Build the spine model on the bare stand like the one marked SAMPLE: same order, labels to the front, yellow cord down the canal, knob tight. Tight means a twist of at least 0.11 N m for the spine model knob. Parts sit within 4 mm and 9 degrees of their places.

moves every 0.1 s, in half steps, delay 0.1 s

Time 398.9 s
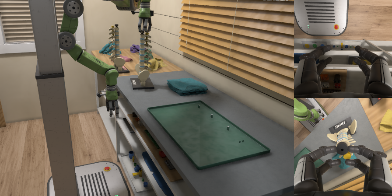C523 R499559646501600500547500588022t519480631i518518630m482511628r482488628e476512573 L449675600500600500465500594059t518538646i518462647m482462646r482538647e394561583

R490498487500574500500t500503499i500494498m500501501r500499501
R494498493500542500500i500495498m500502501r500498501
Rt500502499i500496498m500503501r500497501
R497498497500502500500t500502499i500497499m500503501r500497501
hold
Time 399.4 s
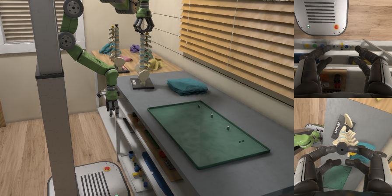C523 R497559645500600500581500559022t519480631i518518631m482513629r482487629e476514573 L449675600500600500465500594059t518538646i518462647m482462647r482538647e394561583

Rt500501499r500498501
Rt500502499r500499500
Ri500495498m500499500r500501500
Rt500503499
Rt500502499i500496499
R499498497500498500500t500501500i500499500m500501500r500499500
Rt500499500i500501500
R499498497500496500500t500498500i500502500m500502500r500497500
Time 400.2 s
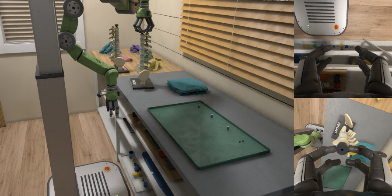C523 R497559645500600500580500560024t519479631i518519631m482514629r482485630e476514573 L449675600500600500465500594059t518538646i518462647m482462646r482538647e394561583

R499498497500492500500t500498500i500502500m500503500r500497500
R501498498500476500500t500497500i500503500m500504500r500496500
R504498502500454500500t500495500i500505500m500508501r500492501
R507498505500428500500i500506500m500509501r500492501
R508498508500410500500r500493501
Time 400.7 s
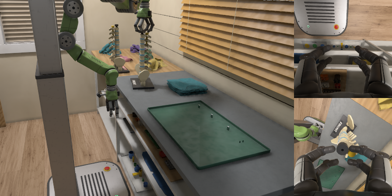C523 R498559646500600499556500583034t519474631i518524631m482521630r482478630e476512573 L449675600500600500465500594059t518538646i518462647m482462647r482538647e394561583

R504498511500402500500t500500499
R501498512502400501500m500502500
R497498512502398501500
R495498511501398498500
R493498512501398498500
